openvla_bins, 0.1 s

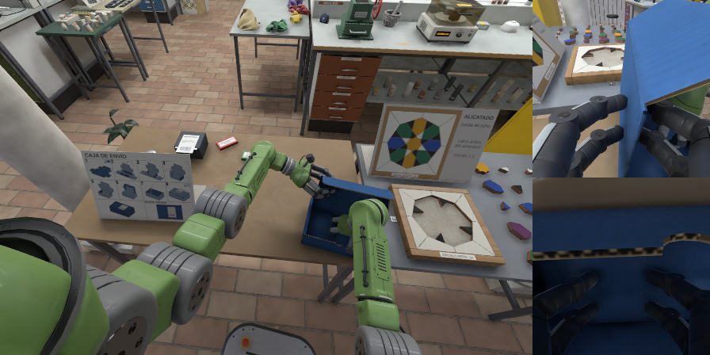R 285 199 840, 6 40 92, -95 -24 17, 48, tips 18 -32 146, 18 32 146, -18 33 147, -18 -32 147. L 220 33 788, 90 42 10, -29 75 -59, 9, tips 19 23 145, 18 -1 143, -18 -3 144, -18 17 145. Base. Camera 806, 0 -62 -79

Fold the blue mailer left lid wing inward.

128 128 128 128 128 128 102 128 128 128 128 128 128 128 128 128 128 128 128 128 128 128 128 128 128 0 128 128 128 128 128 128 128 128 128 128 127 128 128 128 128
